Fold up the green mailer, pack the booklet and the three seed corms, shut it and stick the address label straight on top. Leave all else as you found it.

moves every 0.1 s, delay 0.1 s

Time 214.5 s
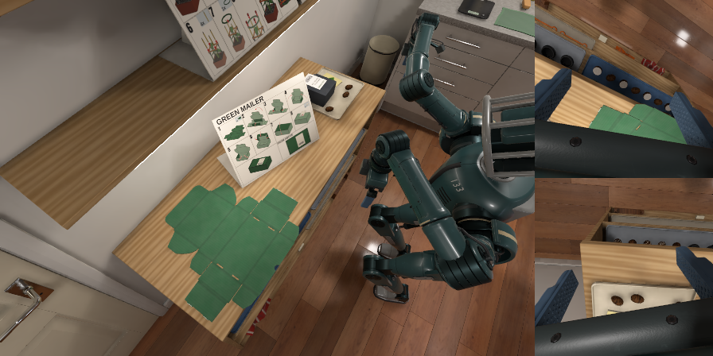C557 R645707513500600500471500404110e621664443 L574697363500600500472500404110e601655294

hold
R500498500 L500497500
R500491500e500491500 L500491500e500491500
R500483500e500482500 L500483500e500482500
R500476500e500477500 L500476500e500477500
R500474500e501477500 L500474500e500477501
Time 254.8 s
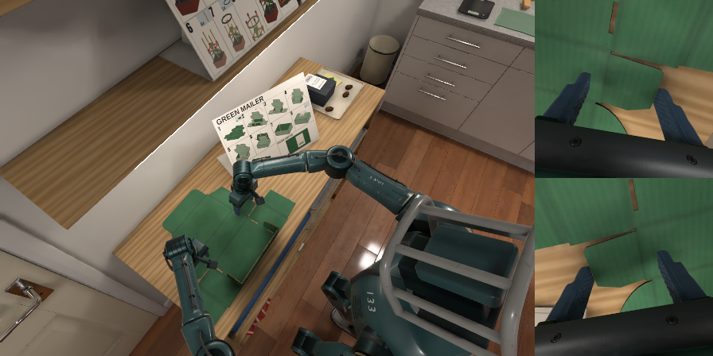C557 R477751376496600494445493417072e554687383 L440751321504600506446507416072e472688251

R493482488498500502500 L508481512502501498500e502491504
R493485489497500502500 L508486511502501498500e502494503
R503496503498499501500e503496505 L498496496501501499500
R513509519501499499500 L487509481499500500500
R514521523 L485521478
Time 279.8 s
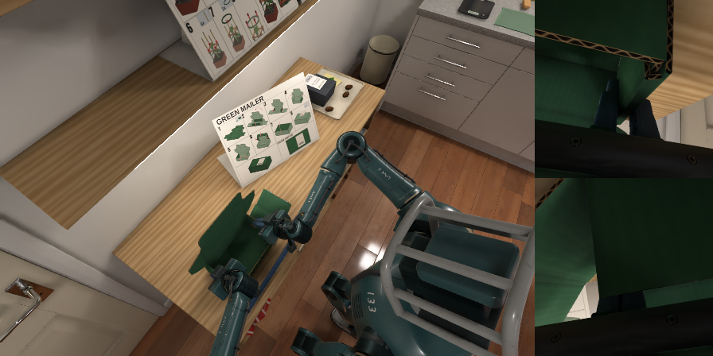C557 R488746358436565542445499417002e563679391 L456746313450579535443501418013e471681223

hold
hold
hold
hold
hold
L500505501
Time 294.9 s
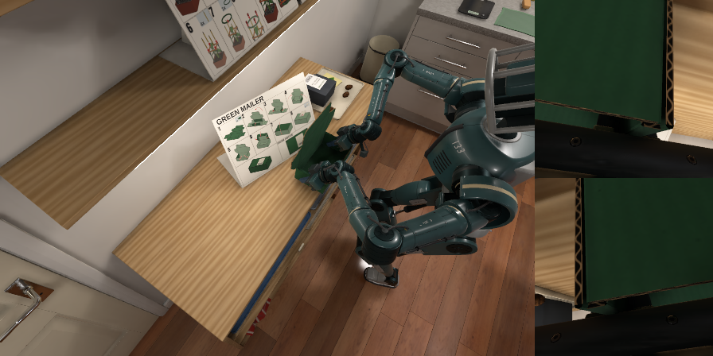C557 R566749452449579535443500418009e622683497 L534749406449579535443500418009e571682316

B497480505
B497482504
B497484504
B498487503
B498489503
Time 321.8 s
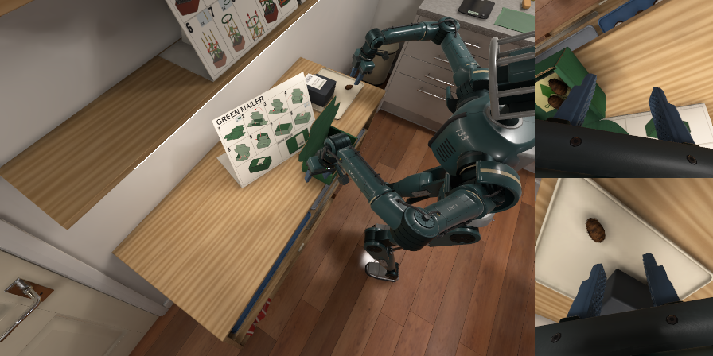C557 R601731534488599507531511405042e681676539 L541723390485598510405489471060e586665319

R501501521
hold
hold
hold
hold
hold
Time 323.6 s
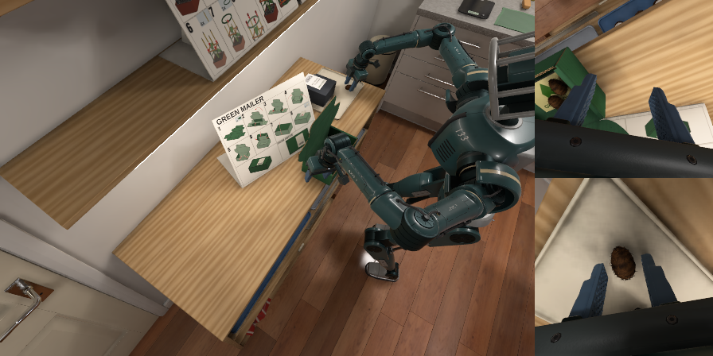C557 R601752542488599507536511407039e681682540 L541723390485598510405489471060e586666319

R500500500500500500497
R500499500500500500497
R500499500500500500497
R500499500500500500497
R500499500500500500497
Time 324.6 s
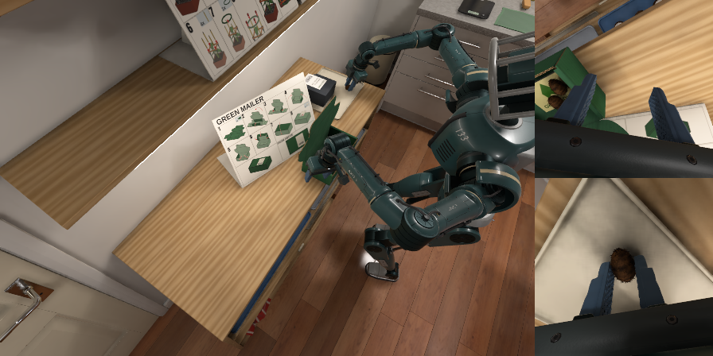C557 R601753542488599508536511407024e681682540 L541723390485598510405489471060e586666319

R500484500500500500497e501494500
R500470500500500500497e503488499
R500459500500500500497e502487499
R500452495500502500500
R499452487500505500500
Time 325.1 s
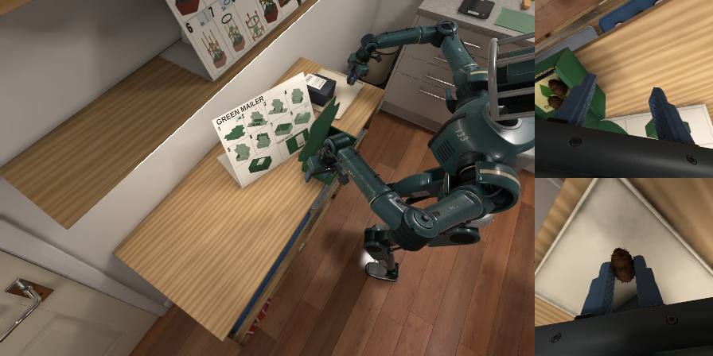C557 R601742543488599508536511407023e682679540 L541723390485598510405489471060e586666319

R498467469499513501500
R496485448497521502500
R496497435496525502500
R496500432496526502500e477490495
R496501432496527502500e471486492
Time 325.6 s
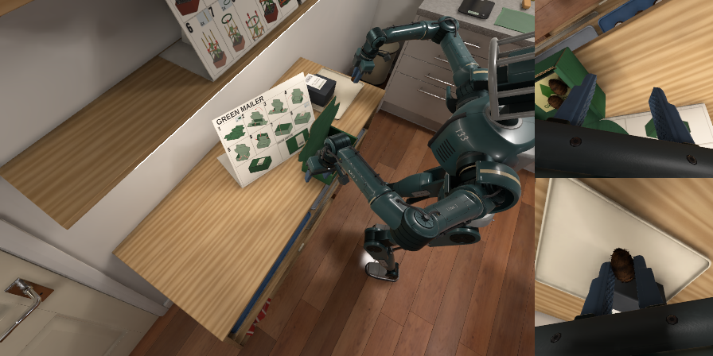C557 R600727523488599508510509401023e679674539 L541723390485598510405489471060e586666319

R496501432496527502500e468485490
R496501432496527502500e462487486
R496500432496527502500e458487482
R492501433496524502500e454486476
R486501435496520502500e451487470
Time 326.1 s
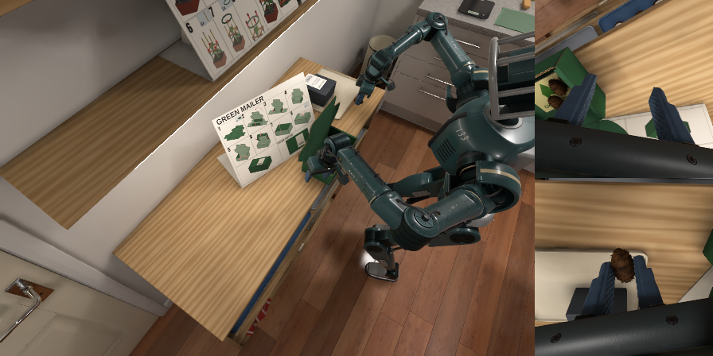C557 R598727488489599509462504407023e660667532 L541723390485598510405489471060e586666319

R477503438497513502500e449491464
R470504442498507501500e449496459
R464505444499503500500e451499454
R461505445e455502450
R461508448e461505449
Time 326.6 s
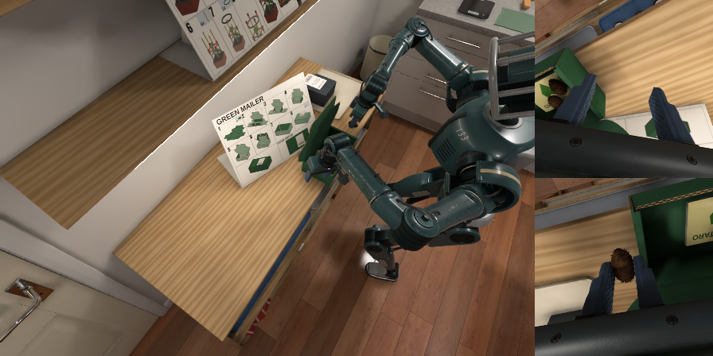C557 R585729457489599508443501418023e634663513 L541723390485598510405489471060e586665319

R464512452
R471527465
R480545481
R488549495
R494541500500500501517
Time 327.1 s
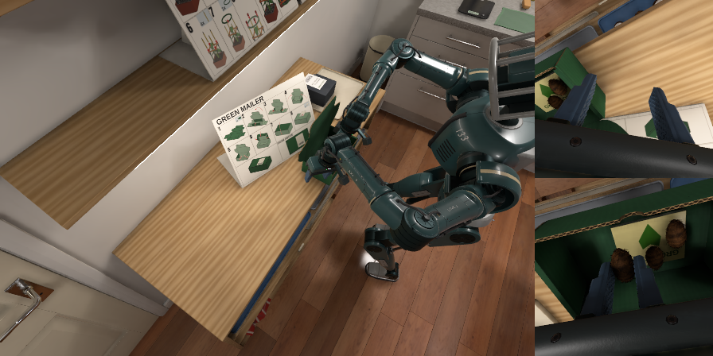C557 R570740435490599508443501418023e618670491 L541723390485598510405489471060e586666319

R497525501
R499511501
hold
hold
hold
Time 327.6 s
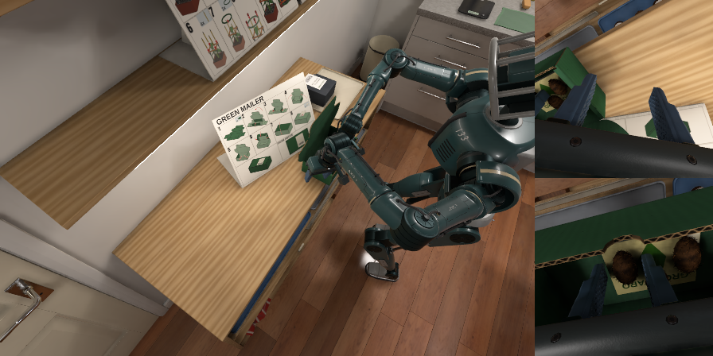C557 R568752435489599508443500418040e617677490 L541723390485598510405489471060e586666319

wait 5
R500499500e500496499 L500499500
R500494500e500491500 L500494500e500494500
R500486500e500484500 L500486500e500486500
R501479500e500478501 L500479500e500479500
R501474500e501475501 L500473500e501475500
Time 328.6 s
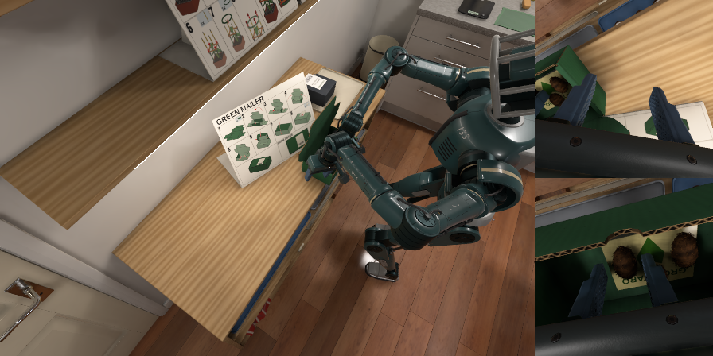C557 R568749435489599508443500418040e617674490 L541720390485598510405489471060e586663319

R500473500e501476501 L500473500e501476500
R500477500e500478501 L500477500e500479500
R500479500e500478500 L500478500e500479500
R500480500e500479500 L500479500e500479500
R500479500e500480500 L500480500e500479500
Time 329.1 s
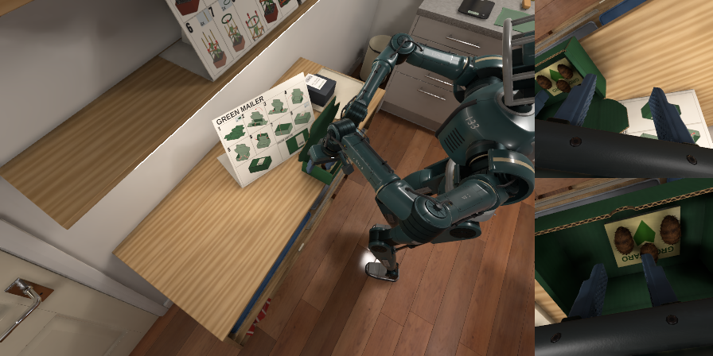C557 R568736436489599508443500418040e617661490 L541707390485598510405489471060e586651319

R500484500e500482500 L500484500e500480500
R500492500e499488500 L500491500e499487500
hold
L500501500
hold
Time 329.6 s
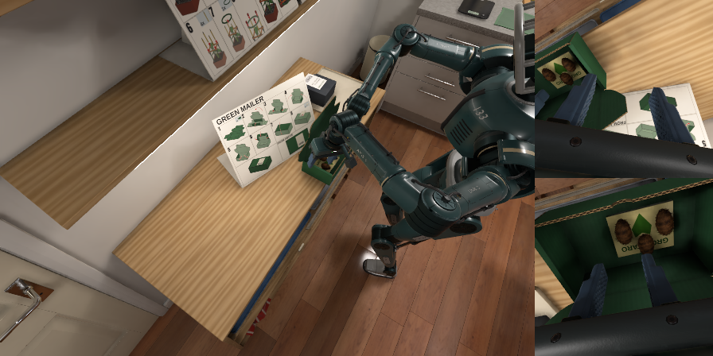C557 R568730435489599508443500418040e617654490 L541701390485598510405489471060e586643319

hold
R515488517500500500497 L506501509500514514507
R530477533500499500500 L512504519500528529513
R537471542500497501497 L517505526500535536500
R534474540500493502500e535480547 L516504526500535535507
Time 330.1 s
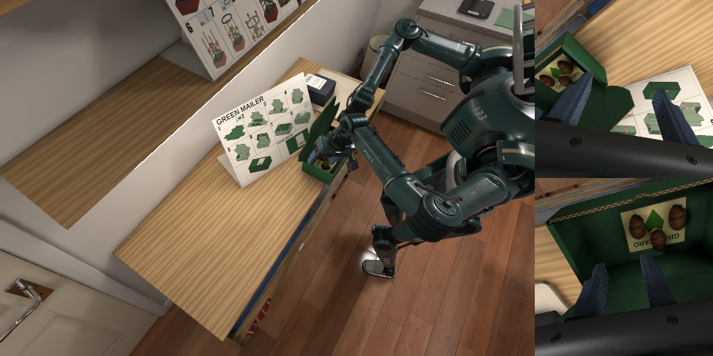C557 R574726442489599508444500417037e621651498 L543702393469594514405470490072e588644316

R525478537499483504497e539485545 L513505526500533534500e504509490
R517482534499471507500e542493544 L511502530501530533505
R511485533499462510500e546502544 L507496541504521529500
R507488531499457511500e549508541 L501490551507512524504
R504489530498455511500e550512536 L495486558509505520500
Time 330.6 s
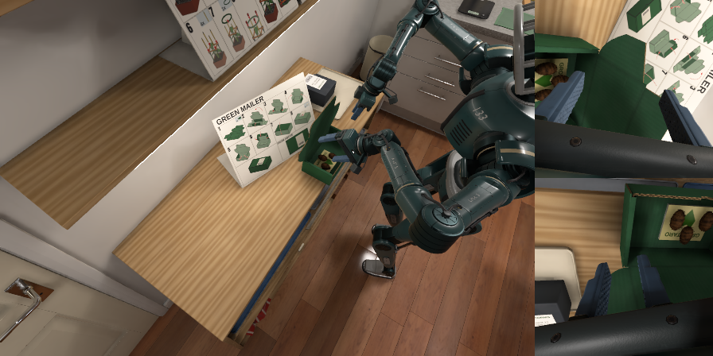C557 R586715461476597499479494402031e641646521 L550703409435563542445423532084e588649314

R504489529498456511500e549515530 L493484557510502516500
R504489528499458511500e547515525 L495489538508500510500
R505491526499459511500e539515517 L498495515
R500491523499461510500
R492492520499464509500
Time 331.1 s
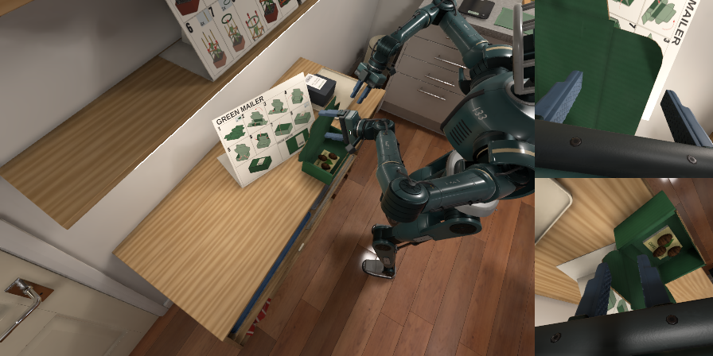C557 R588709475468590472554494416031e666653536 L548698431425541552466409523088e579654332

R477496512499473506500
R459500500498486503500
R461502493499495500500
R479502495
hold
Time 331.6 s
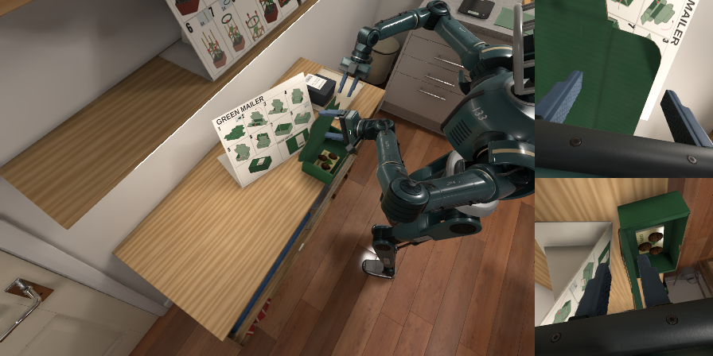C557 R575708479474586457582497444031e658657534 L548697431425541552466409523088e579653332

R501499500500500501500
hold
hold
hold
L491505506
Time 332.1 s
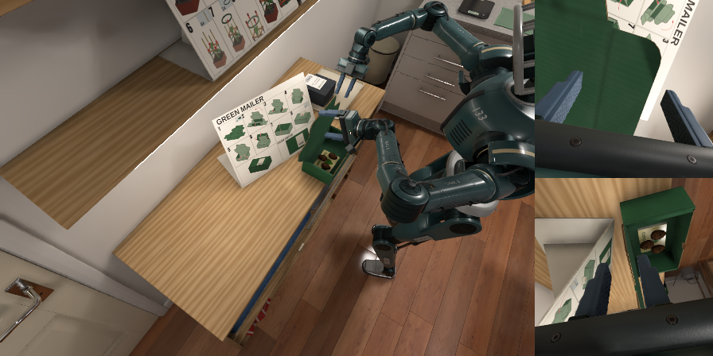C557 R574708479473586457583497444031e657657533 L548697431425541552466409523088e579653332

L483510512500500500497
L482511513
L487507510500500501492
R500500500 L493504505502500504500
L498502501505500507495
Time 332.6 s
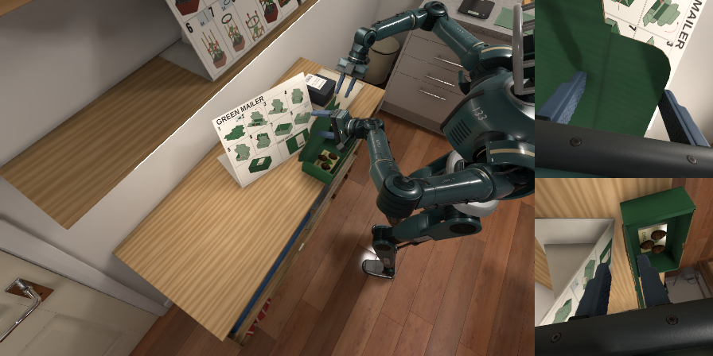C557 R574708479473586457583497444031e657657533 L541701436425540552467409523079e577656336

L502500497508500511500
L505499495510500514494
L509499494510500514500
L512503492508500511494
L513505491505500507500e502512495
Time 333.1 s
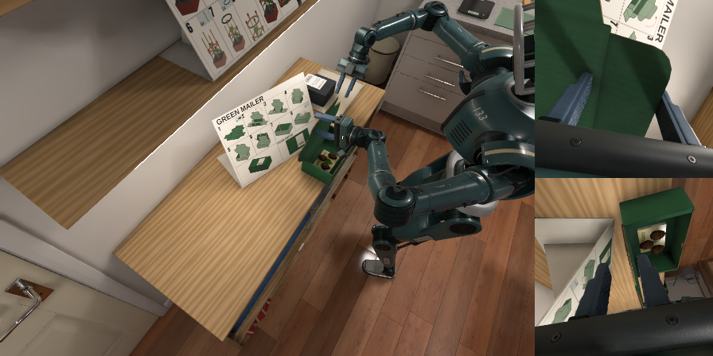C557 R574707479473586457583498444031e657657533 L543701434419517556486402510068e577666334

L513511491501500502496
L513516490498500498500
L514523490497500496495
L512529491497500495500
L508532494496501495494
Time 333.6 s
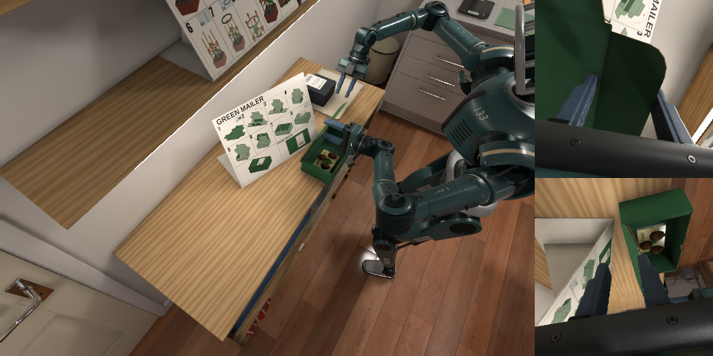C557 R575707479473586457583498444031e657657533 L551702429418509556493400505058e579671331

L505525496496500495500
L503520497497500496495
L500519500498500497500e499503504
L497519502498500498496
L495517503497500497500
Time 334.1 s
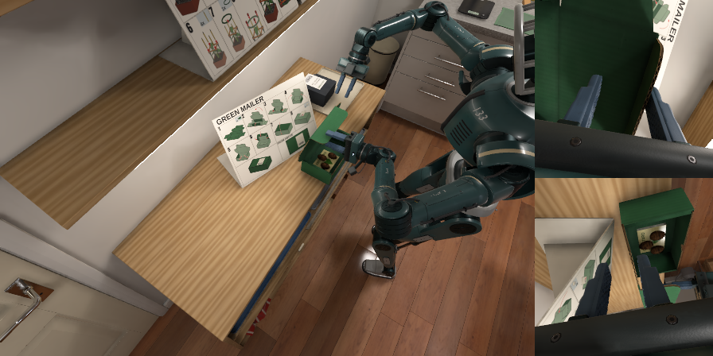C557 R574707479473586457583498444031e657657533 L553713427419515556488401509048e579675330

L495515503497500495497
L494513504497500494500
L494512504496500495500
L495509503497500496500
L499504500498500498510
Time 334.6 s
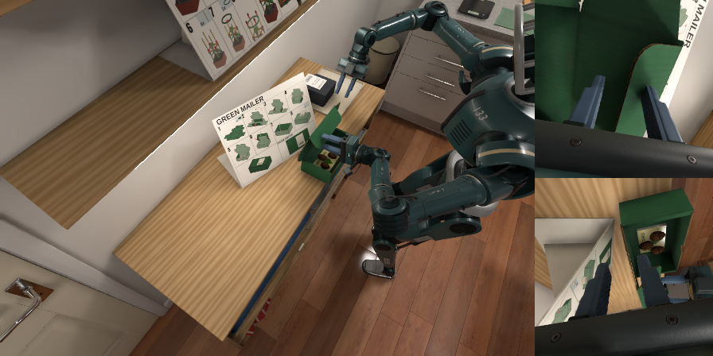C557 R574707479473586457583498444031e657657533 L551719429420522556482402512043e579676333

L507497494
L516489488499500499513
L524482483e504491485
L526479481e504487485
L521482480e506490483
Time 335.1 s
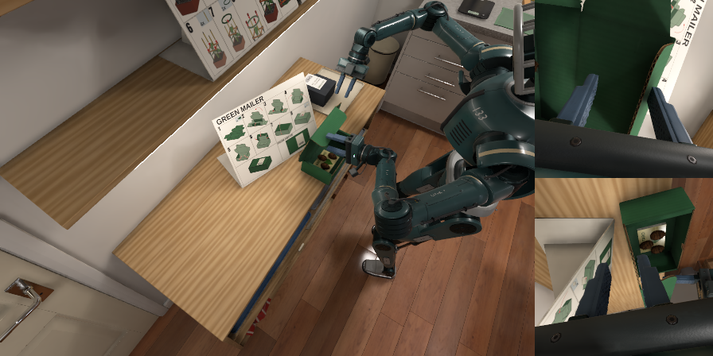C557 R574708479473586457583497444031e657657533 L556715425420524555481403514056e580674329

L512486480499500498492
L497492478495503490500
L483493476492506482500
L478493474490508477494
L481494477492507479500e525462470
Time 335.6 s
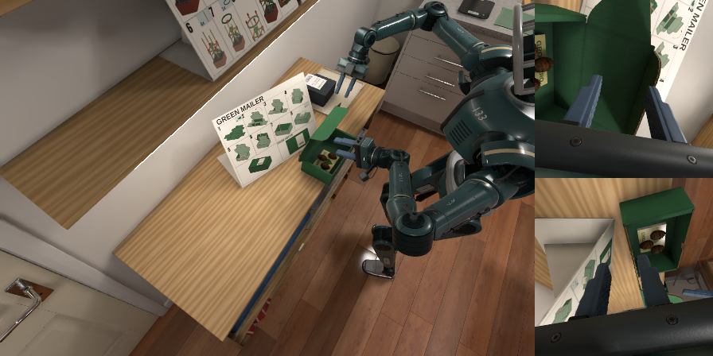C557 R574708479473586457583497444031e657657533 L559709414426538556469407521048e586663313

L485495482494506482500e518465484
L486496485494505484500
L486496485494505485500
L486496484494504485500
L485497487494504484495e503480505
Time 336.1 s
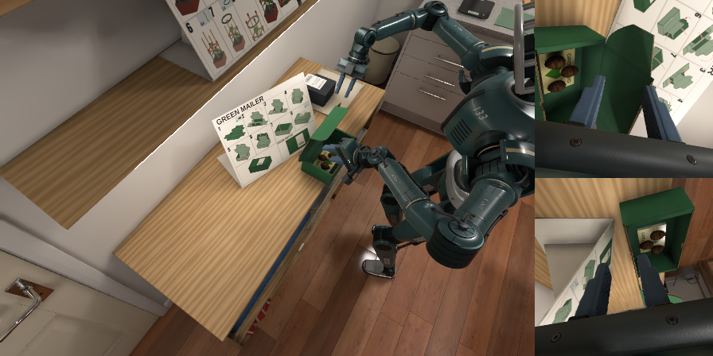C557 R574708479473586457583497444031e657657533 L550706404449565557444425536042e596646304

L483497491494504483500e496492509
L482498495494504483500e490502511
L483499496495504482500e487508512
L484499495495505482494e484509517
L482499497496504481500
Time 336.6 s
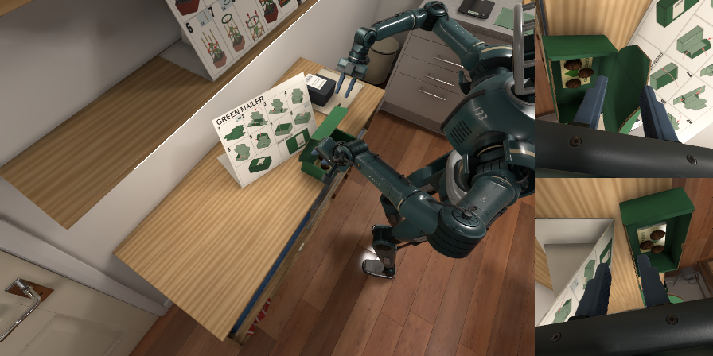C557 R574708479473586457583498444031e657657533 L541704399475582552428448547037e593643309

L480499502496503480500
L478500505496503479500
L476500505495503479500
L478502509496503480500
L484508523497502483500
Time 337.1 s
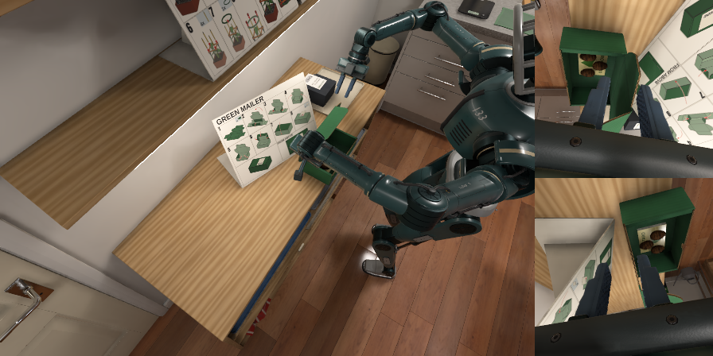C557 R574708479473586457583498444031e657657533 L530704399510589545418481555031e582647327

L490513530498501488500
L496510521499500494500
L498503507
hold
hold
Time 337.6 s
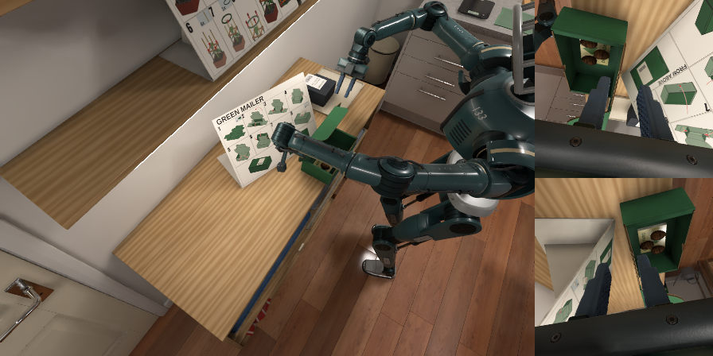C557 R574708479473586457583497444031e657657533 L526708409528586542418498557031e576654348

L499500500499500500500
R500500500500500500497 L500501500499500500497
R500508494502500503500 L504509501501500502500
R499518485505500507497e498499499 L509520504503500505495
R496526481505500507500 L511527508503500504500
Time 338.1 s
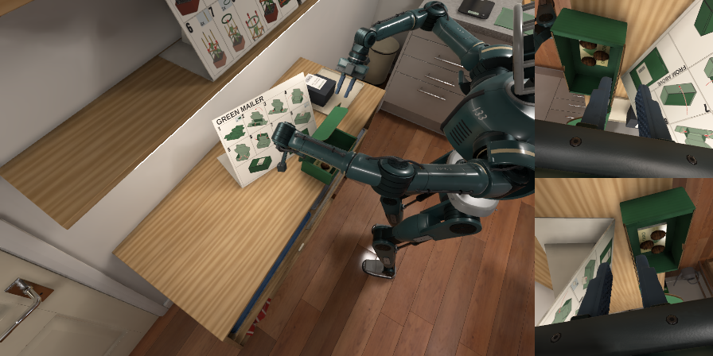C557 R574709478472586458583499444028e657657533 L526709409526587542418497557028e576654347

R491528483503500504483 L509528512502500502484
R492523490 L505520511
L503509506
hold
R501499500500500500492 L500499499500500500491
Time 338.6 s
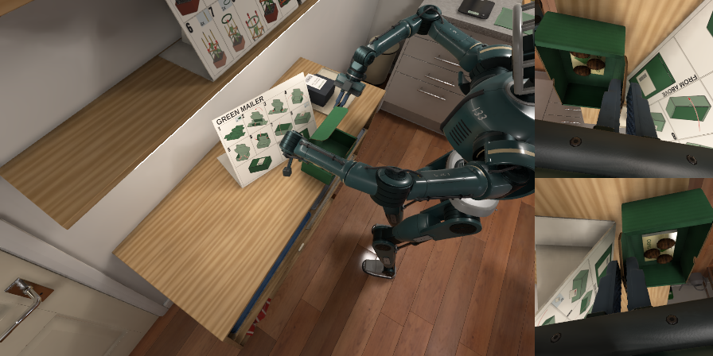C557 R571720472467586462582507444008e653659531 L530720414523586545418493557009e576658344

R500500500500502500500 L500500499500498500500
R501500499499505501500 L501500499500495500500e502495492
R503500497499511501500 L503500498501489499500e503491486
R504500496499517501500 L505501497501483499500
R505501493498524501500 L508501496501476499500
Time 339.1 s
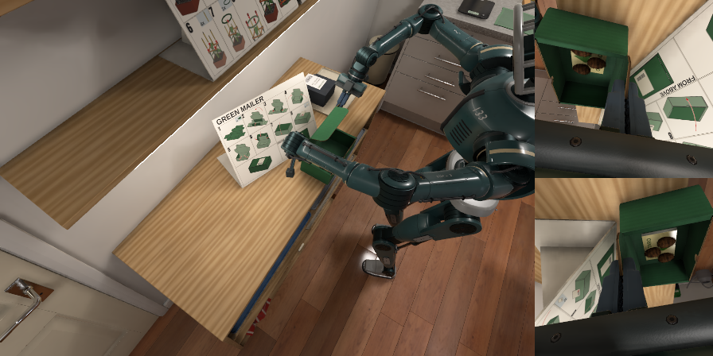C557 R572720471463586465577507437002e654659532 L531720413520586547414492550002e576656340

R507501491498530502500 L510501496501470498500
R507501489497534502500e493505497 L512501497501465498500e512479474
R505501487497537501500e484509492 L513501499501462497500e513470482
R503501488497535501500 L512501500501465497500e511466495
R501500490498528501500 L510501501501473498500e507467507
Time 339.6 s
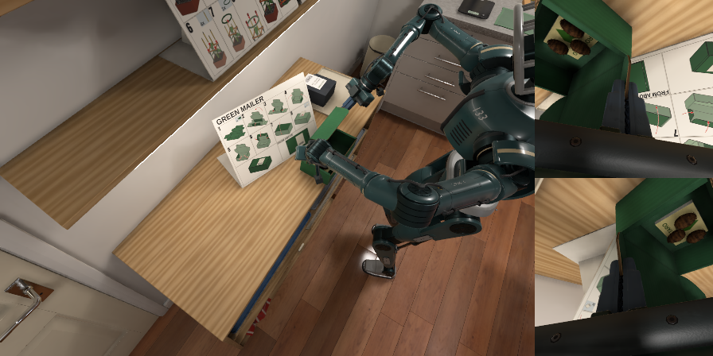C557 R575720467448584487533506406002e651659531 L536720412493584554400493497002e582647326

R500500492498522501500 L507501503500479498500e505468516
R500501492499519501500 L507502503500481498500e505467523
R499501492499519501500 L507502502500481498500e505475520
R499500492499519501500 L507502503500481498500e503485514
R498500493498519501500 L507502504500480498500e500495510
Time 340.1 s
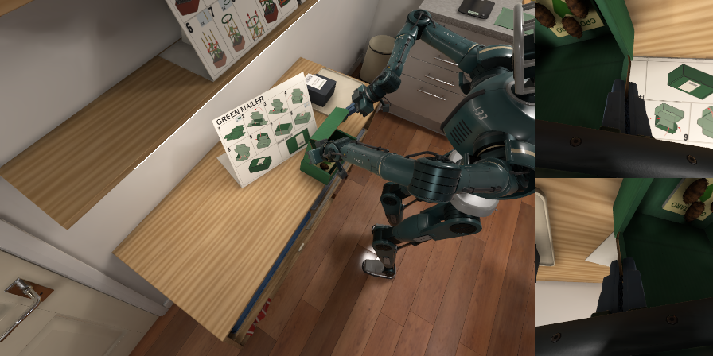C557 R576720463445583508491504400002e641660523 L540720412472582549410496457002e586630333

R497500493498519501500 L507502505500480498500e497502505
R497501493499520501500 L507502505500480498500e494511501
R496501491499523501500 L507503507501477497500e491519499
R495501490498528502500e475501470 L508503508502472497500e488526503
R497502490500522504500e480499473 L508504506503478500500e488530499
